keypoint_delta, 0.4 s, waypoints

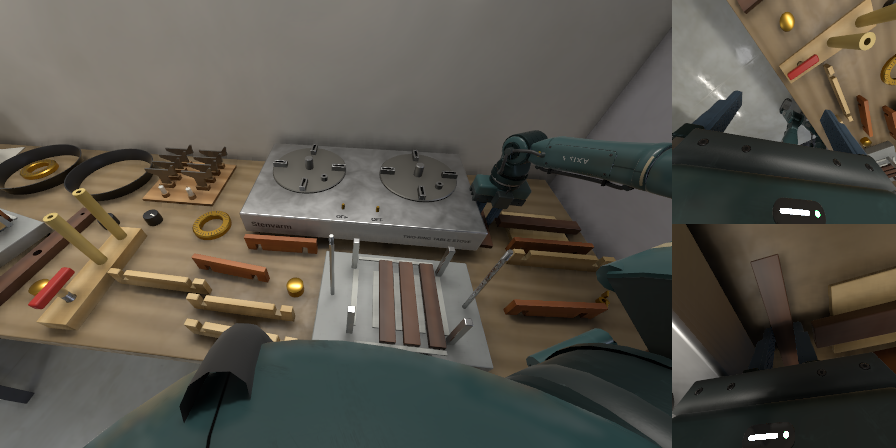R 383 498 471, 0 100 0, 98 0 -18, 27. L -539 279 189, 0 100 0, 80 0 60, 110. Base. Head -18 48. Camera 1316, 0 74 67, 100 0 0

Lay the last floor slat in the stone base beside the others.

R485386490527501494474501504 L500500500 B500500500
